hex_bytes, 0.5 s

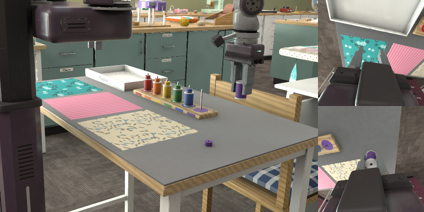R 229 247 1053, 0 100 0, 59 -1 -81, 30. L -250 219 1610, 0 100 0, 59 0 -80, 46. Base. Camera 378, 1 28 96, 100 -3 0

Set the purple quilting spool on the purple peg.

8D63807FA800800800B6F8017FB80280080080081F800800800
